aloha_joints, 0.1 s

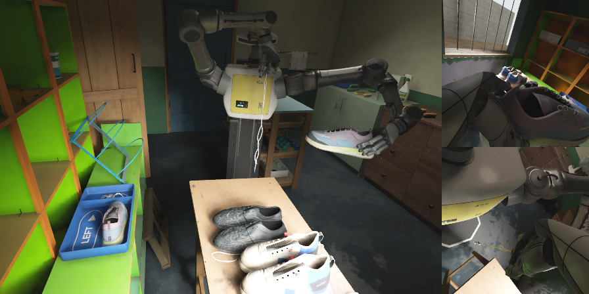R joints 124 40 -59 114 -57 79 165, 268 52 670, 43 -23 -87, -41 82 -41, 0, tips 16 36 137, 22 43 119, 7 47 80, -11 43 72. L joints 91 104 -126 93 7 53 131, 522 455 462, -17 -78 -60, -98 21 0, 66, tips 11 -5 134, 27 -87 136, 6 -88 136, -12 -91 131. Torso joints 685. Base. Camera 1518 -41 869, -90 -7 -43, -10 99 5
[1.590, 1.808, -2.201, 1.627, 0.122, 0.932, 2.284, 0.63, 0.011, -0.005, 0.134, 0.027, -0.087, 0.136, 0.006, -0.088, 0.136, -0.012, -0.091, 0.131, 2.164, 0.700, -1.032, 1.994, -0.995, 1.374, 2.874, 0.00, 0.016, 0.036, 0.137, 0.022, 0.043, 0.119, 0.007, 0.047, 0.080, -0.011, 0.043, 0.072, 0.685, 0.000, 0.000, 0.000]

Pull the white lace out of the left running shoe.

[1.589, 1.804, -2.201, 1.624, 0.126, 0.935, 2.286, 0.49, 0.015, -0.058, 0.121, 0.023, -0.059, 0.130, 0.006, -0.070, 0.131, -0.011, -0.085, 0.131, 2.160, 0.702, -1.032, 1.995, -0.996, 1.374, 2.871, 0.00, 0.017, 0.042, 0.135, 0.021, 0.039, 0.116, 0.007, 0.047, 0.080, -0.011, 0.043, 0.072, 0.685, 0.005, 0.000, -0.034]
